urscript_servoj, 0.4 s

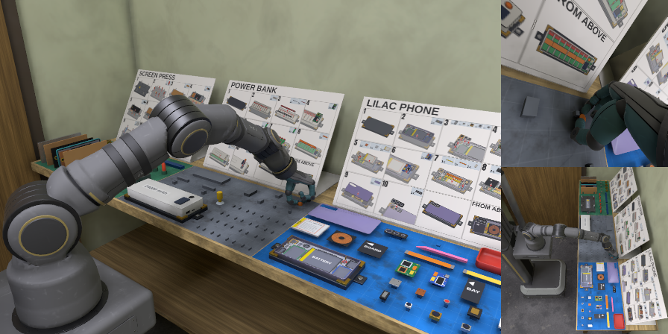R joints 25 59 33 67 -70 42 69, 665 -110 -1, 0 0 -100, 81 -58 0, 4, tips 14 26 90, 15 48 92, 5 36 62. Torso joints 489. Base. Camera -184 -594 494, 74 57 -37, 60 -80 -2
servoj([0.4416, 1.0218, 0.5714, 1.1655, -1.2273, 0.7313, 1.2076])
rq_move(243)
set_thumb([0.014, 0.026, 0.090])
set_index([0.015, 0.048, 0.092])
set_middle([0.005, 0.036, 0.062])
set_torso([0.489])
set_base([0.000, 0.000, 0.0000])

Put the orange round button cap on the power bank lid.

servoj([0.4464, 1.0053, 0.5815, 1.1656, -1.2123, 0.7452, 1.1901])
rq_move(255)
set_thumb([0.015, 0.030, 0.089])
set_index([0.016, 0.045, 0.090])
set_middle([0.005, 0.036, 0.058])
